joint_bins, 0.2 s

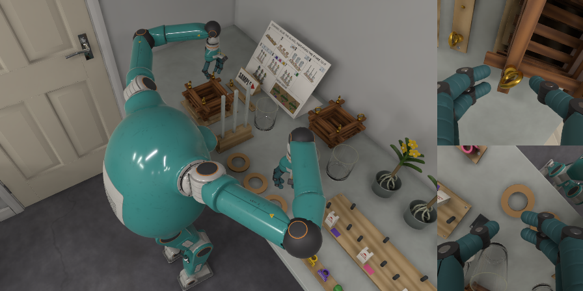R joints 95 102 -68 134 112 -90 -80, 305 -313 206, -1 -1 -100, -70 71 0, 25, tips 0 -22 146, 12 21 147, -12 20 146. L joints 61 84 -40 101 -87 97 -132, 441 397 138, 0 0 -100, -96 -27 0, 46, tips 0 32 145, 12 -31 147, -12 -31 146. Torso joints 473. Base. Camera -232 -705 1178, 34 53 -78, 85 -53 1

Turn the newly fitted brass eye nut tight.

128 128 128 128 128 128 128 51 128 128 128 128 128 128 128 128 128 128 128 127 130 128 129 213 93 128 128 128 128 128 128 128 128 128 128 128 128 128
